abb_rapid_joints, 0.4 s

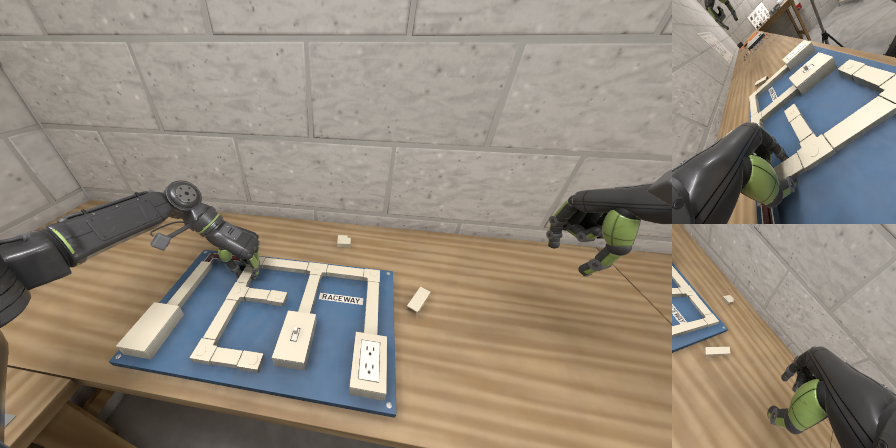R joints 124 73 -98 115 93 -74 27, 440 -292 232, 1 0 -100, 96 29 1, 25, tips 15 19 125, 15 75 125, 6 43 74, -10 40 66, -21 39 59. L joints 84 58 -91 76 127 -73 -80, 492 292 30, 1 -3 -100, 0 100 -3, 10, tips 15 -28 124, 16 -62 125, 7 -45 63, -10 -43 56, -22 -42 51. Torso joints 373. Base. Camera 104 12 497, 79 13 -59, 16 -99 0
T_ROB_R: MoveAbsJ [124.0,72.8,-98.1,115.2,92.5,-74.4,27.3], vmax, fine, tool0;
T_ROB_R: g_MoveTo 25.3;
T_ROB_R: Set_thumb [15.3,18.7,124.6];
T_ROB_R: Set_index [14.8,74.8,125.3];
T_ROB_R: Set_middle [6.5,43.3,74.3];
T_ROB_R: Set_ring [-9.7,40.2,65.7];
T_ROB_R: Set_little [-21.2,38.5,59.1];
T_ROB_L: MoveAbsJ [84.3,58.0,-90.7,76.3,126.8,-73.2,-79.6], vmax, fine, tool0;
T_ROB_L: g_MoveTo 10.4;
T_ROB_L: Set_thumb [15.0,-27.7,123.6];
T_ROB_L: Set_index [16.1,-61.6,124.7];
T_ROB_L: Set_middle [6.6,-44.7,62.8];
T_ROB_L: Set_ring [-9.8,-42.7,56.0];
T_ROB_L: Set_little [-22.2,-41.8,51.3];
Set_torso [373.0];
Set_base [0.0,0.0,0.0];

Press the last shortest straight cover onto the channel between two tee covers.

T_ROB_R: MoveAbsJ [124.1,72.8,-98.1,115.1,92.6,-74.5,27.3], vmax, fine, tool0;
T_ROB_R: g_MoveTo 24.8;
T_ROB_R: Set_thumb [15.5,19.1,124.3];
T_ROB_R: Set_index [14.7,74.2,125.3];
T_ROB_R: Set_middle [5.7,43.8,74.1];
T_ROB_R: Set_ring [-9.7,40.1,65.3];
T_ROB_R: Set_little [-20.5,38.7,58.7];
T_ROB_L: MoveAbsJ [84.6,58.0,-90.4,76.8,126.3,-74.1,-78.6], vmax, fine, tool0;
T_ROB_L: g_MoveTo 0.0;
T_ROB_L: Set_thumb [15.5,-32.2,122.7];
T_ROB_L: Set_index [16.8,-57.3,123.3];
T_ROB_L: Set_middle [6.5,-44.8,62.7];
T_ROB_L: Set_ring [-9.8,-42.8,55.6];
T_ROB_L: Set_little [-21.9,-41.8,51.4];
Set_base [0.1,0.0,0.0];
